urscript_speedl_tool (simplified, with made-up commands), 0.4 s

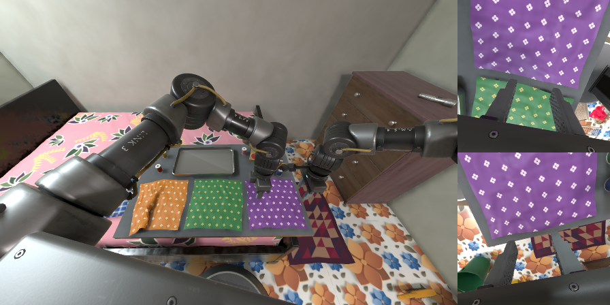R 309 571 318, 0 100 0, 1 0 100, 47. L 122 572 321, 0 100 0, -1 0 -100, 47. Base. Head 12 47. Camera 1440, 0 73 68, 100 0 0

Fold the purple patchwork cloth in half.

right: speedl(in_tool([-0.001, 0.000, 0.066, 0.00, 0.00, 0.00]), a=5)
right: rq_move(145)
left: speedl(in_tool([0.001, 0.000, 0.065, 0.00, 0.00, 0.00]), a=5)
left: rq_move(145)
set_base([0.000, 0.000, 0.000])
set_head([0.00, 0.00])
